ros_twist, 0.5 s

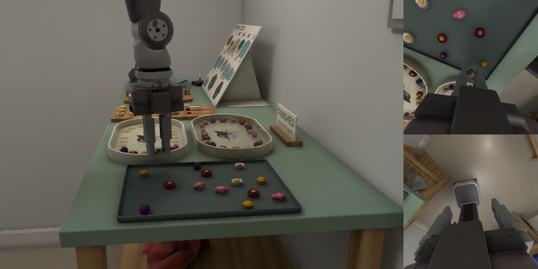R 333 -106 234, 0 0 -100, 0 -100 0, 94. L 291 440 55, 1 0 -100, -67 -74 -1, 20. Base. Camera 708 -193 304, -43 86 -28, 89 45 -1

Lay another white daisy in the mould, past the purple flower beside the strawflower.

right_twist: {linear: {x: 0.000, y: 0.001, z: 0.000}, angular: {x: 0.00, y: 0.00, z: 0.00}}
right_gripper: {position: 0.094}
left_twist: {linear: {x: -0.199, y: 0.099, z: -0.002}, angular: {x: 0.01, y: 0.00, z: -0.33}}
left_gripper: {position: 0.018}
cmd_vel: {linear: {x: 0.000, y: 0.000}, angular: {z: 0.000}}
